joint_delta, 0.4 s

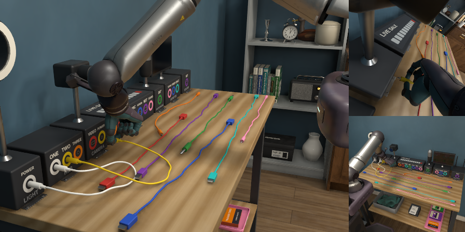R joints 6 68 33 78 100 -71 -25, 631 18 829, 19 0 -98, -1 -100 0, 0, tips 17 35 106, 20 56 108, 6 45 62, -10 43 56, -22 42 51. Torso joints 727. Base. Camera 184 776 1196, 33 -89 -32, -94 -35 0

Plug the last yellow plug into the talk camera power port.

R493512499473518477520500t502509495i501491495m500500500r500500499l500500500 B500500500
